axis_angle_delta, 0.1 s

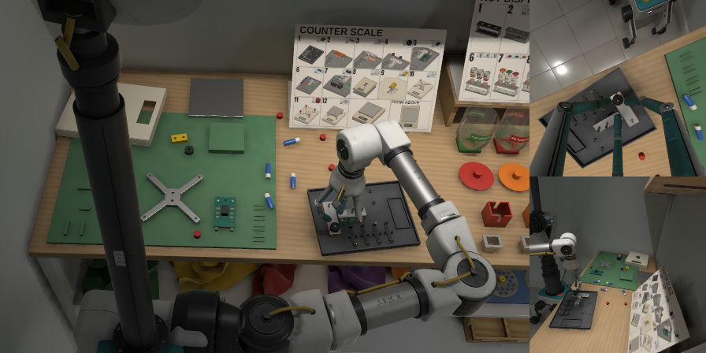R 488 -381 859, 0 0 -100, 77 63 0, 28, tips 0 -21 200, 18 10 199, -18 10 199. Base. Camera -349 -182 2161, 59 -1 -81, 5 -100 5

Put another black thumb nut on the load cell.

position: 0.2 0.3 1.1; rotation: 0.03 0.03 1.00 2.0; gripper: 3.7; thumb: 0.0 -0.5 0.0; index: 0.4 0.3 0.0; middle: -0.4 0.2 0.0
base: 0.0 0.0 0.0
